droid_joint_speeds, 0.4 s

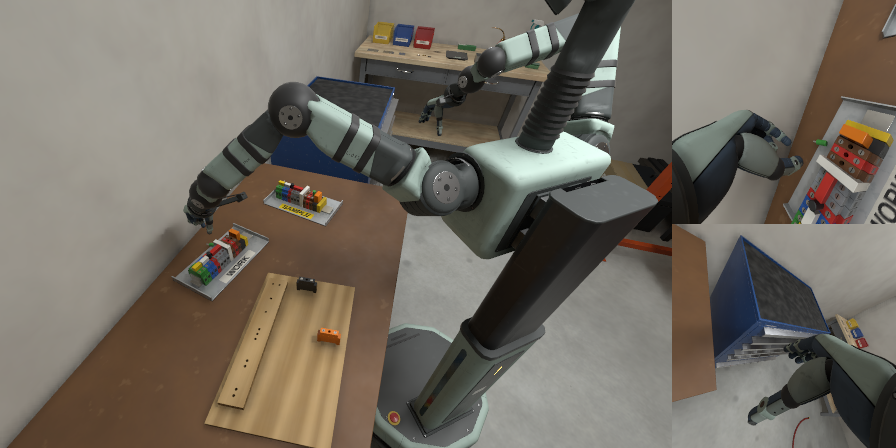R joints 150 19 54 123 55 -4 8, 460 -87 278, 0 0 -100, 100 0 0, 81, tips 13 -10 103, 18 89 104, 3 89 105, -11 90 102. L joints 140 47 -51 82 -29 -6 -26, 394 656 112, -1 2 -100, -92 -40 0, 10, tips 13 -24 104, 13 -56 105, 6 -37 62, -8 -34 55. Torso joints 780. Base. Camera -310 594 718, 67 -31 -68, -38 -92 5

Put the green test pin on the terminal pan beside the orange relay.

[0.00, 0.00, 0.00, 0.00, 0.00, 0.00, 0.00, 0.00, 0.000, 0.000, 0.000, 0.000, 0.000, 0.000, 0.000, 0.000, 0.000, 0.000, 0.000, 0.000, -0.30, 0.25, 0.21, -0.49, -0.34, -0.33, -0.42, 0.89, 0.000, -0.001, 0.000, -0.001, 0.002, 0.001, -0.002, 0.000, 0.000, 0.000, 0.000, 0.000, 0.000, 0.000, 0.000, 0.000]
